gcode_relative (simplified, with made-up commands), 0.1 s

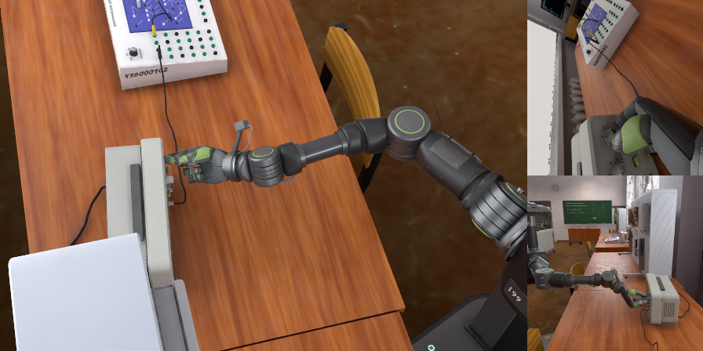R 504 -674 119, 89 -46 3, -29 -61 -74, 2, tips 16 37 113, 19 61 112, 6 50 61, -12 47 56, -26 45 51. Camera 975 199 1575, -35 -42 -84, -81 59 4

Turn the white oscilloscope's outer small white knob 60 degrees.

G91 G1 X0.0 Y0.0 Z0.0 A-0.7 B0.4 C0.0 S0.0
